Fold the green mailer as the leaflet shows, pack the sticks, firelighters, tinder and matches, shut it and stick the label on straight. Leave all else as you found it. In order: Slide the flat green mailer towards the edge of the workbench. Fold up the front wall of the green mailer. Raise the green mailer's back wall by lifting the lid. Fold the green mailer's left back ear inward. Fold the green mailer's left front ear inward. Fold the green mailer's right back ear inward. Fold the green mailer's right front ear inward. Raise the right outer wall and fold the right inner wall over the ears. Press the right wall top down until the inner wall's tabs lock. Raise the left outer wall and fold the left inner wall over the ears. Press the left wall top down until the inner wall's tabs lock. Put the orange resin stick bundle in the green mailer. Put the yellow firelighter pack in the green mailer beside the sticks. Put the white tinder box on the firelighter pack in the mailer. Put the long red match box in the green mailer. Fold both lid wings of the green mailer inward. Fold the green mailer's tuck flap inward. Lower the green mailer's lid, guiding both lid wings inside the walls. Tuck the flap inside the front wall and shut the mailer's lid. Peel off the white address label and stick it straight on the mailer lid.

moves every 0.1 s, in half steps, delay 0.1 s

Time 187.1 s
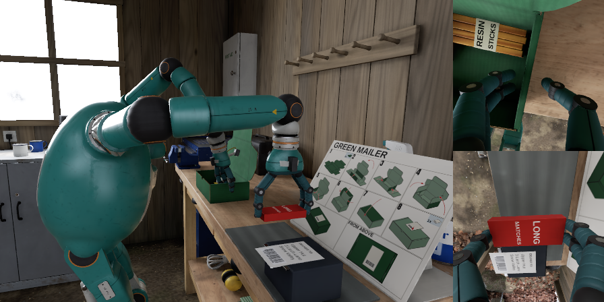C509 R533556416501600499596500529105t500437645i512559647m488559647e462503392 L499570521522597510544500410039t500529645i512472646m488472647e442458547

R492500526500490500500 L470424510501528504500e482454573
R477498571500476500500 L470442531503560508500e491464602
R467498604500466500500 L469460548502582514500e502480620
R463496611500464500500 L469470554502588514500e512504637
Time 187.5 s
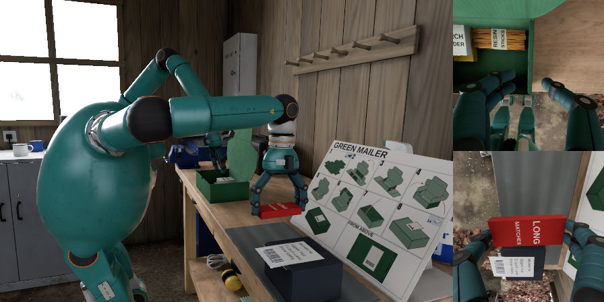C509 R530556423501600499593500537105t500437645i512559647m488559647e463503392 L493555523521598506521501402039t500529645i512472646m488472647e439451561

R463496611500464500500 L473474553504588513500e513520635
R462502609500464500500 L476478554506588513500
R464496609502464499500 L478472554508590510500
R462500609501462502500e551526540 L476476556509590508500
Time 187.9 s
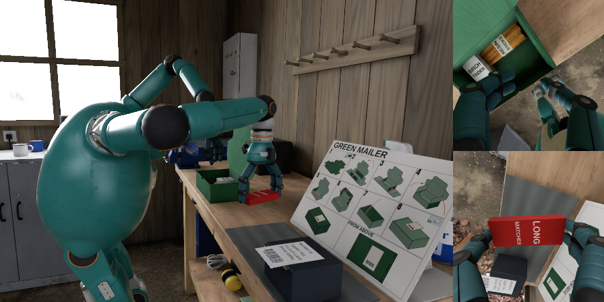C509 R521555451502600499577499564105t500437645i512559647m488559647e472510398 L486548536511599496448503415039t500529645i512472646m488472647e440455594

R462500609500462500500 L478476560511590507500
R462500609500464500500 L480474561513590506500
R462506607501464502500e557516565 L480476561514590504500e478514556
R462504607501462502500e555504570 L482474561513590502500e471508552
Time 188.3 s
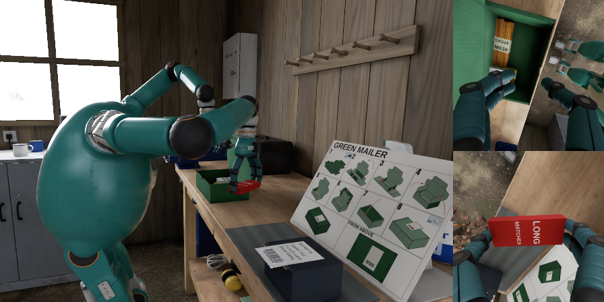C509 R513556475502600499556500583105t500437645i512559647m488559647e485514411 L481542550505600498405504468039t500529645i512472646m488472647e436459609

R460502608502462499500e553494577 L487472561513590500500e471512552
R460506608500462500500e548494583 L493472563512590498500e469516552
R462504607501462502500e545502592 L501468567511590494500e463516554
R462502609503462501500e538498597 L507466567510590492500e459518554
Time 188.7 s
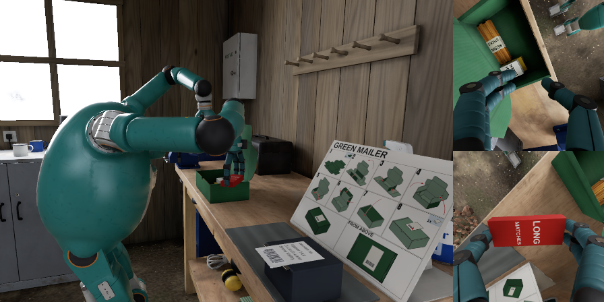C509 R504557499502600499529500596105t500437645i512559647m488559647e496514430 L479536564508600503407506536039t500529645i512472646m488472647e427462622

R462508607501464502500e533490599 L512470568510590492500e461524553
R462504607500462500500e526490605 L518466566510590491500e456526550
R460504608500462500500e519502608 L524472566507588489500e461528547
R460504608503462501500e509504609 L533478561505586490500e469532540
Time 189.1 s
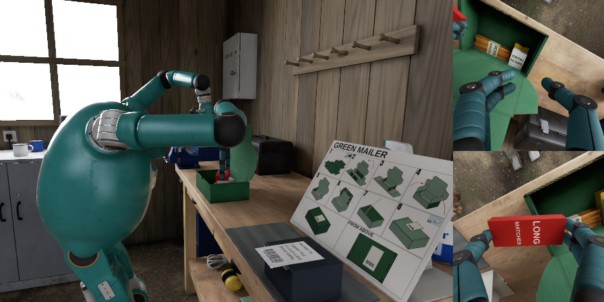C509 R496558521501600500504500600105t500437645i512559647m488559647e501512448 L481530577516599501444508582039t500529645i512472646m488472647e420466630

R462504607503462501500 L543484553503584489500e483532531
R462506607502462499500 L553496546501582489500e497530522
R471504583502472499500 L562502543501578489500
R487500538502488499500 L568502539498578488500
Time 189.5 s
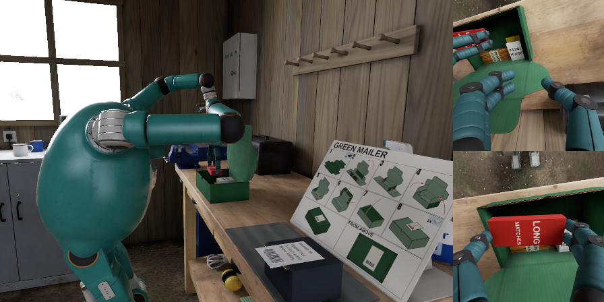C509 R486559547500600500472500596105t500437645i512559647m488559647e501513477 L492526590522597488512509599039t500529645i512472646m488472647e418475638

L554504529499560490500
L525504511500528494500
R499500498500500500500 L504500501
hold
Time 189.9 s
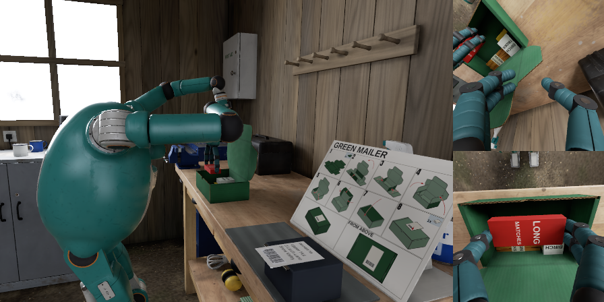C509 R486559550500600501470499595105t500437645i512559647m488559647e500513477 L501527595522595479545509589039t500529645i512472646m488472647e421479638

hold
hold
R504526501
R507554502500498500500
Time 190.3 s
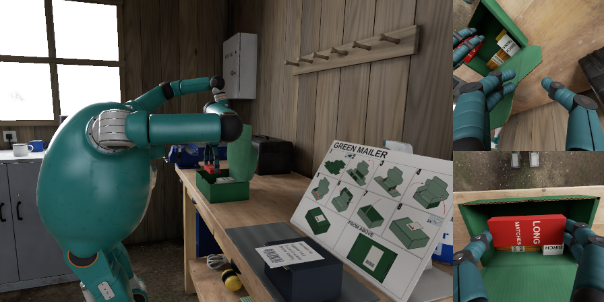C509 R486560550501600501469499595105t500437645i512559647m488559647e500514477 L501527595522595480545509589039t500529645i512472646m488472647e421479638

R507566502
R503564501
R500564500
R500562500
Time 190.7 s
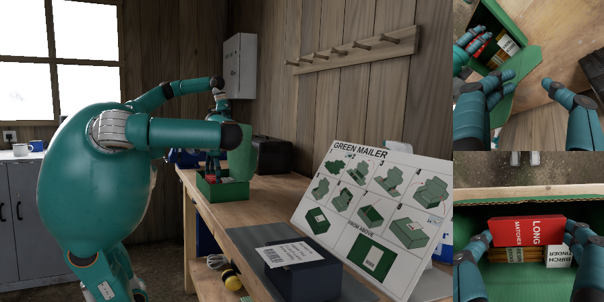C509 R487574550500600500469500595105t500437645i512559647m488559647e500523477 L501527595522595480545508589039t500529645i512472646m488472647e421479638

R500548500
R500530500
R500512500
R500504500
